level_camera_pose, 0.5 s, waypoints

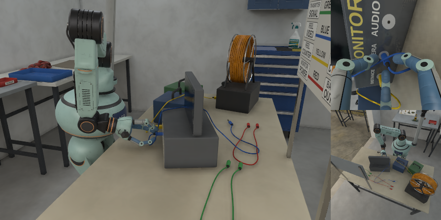R -49 443 953, 96 27 12, -29 88 36, 31, tips 0 -24 147, 20 12 146, -20 12 147. Base. Camera 493, 0 34 94, 100 0 0
R488611488596527512471588536031t500500500i500500500m500500500 B500500500

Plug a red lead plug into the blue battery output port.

R480605486596526512471588536032i501501501
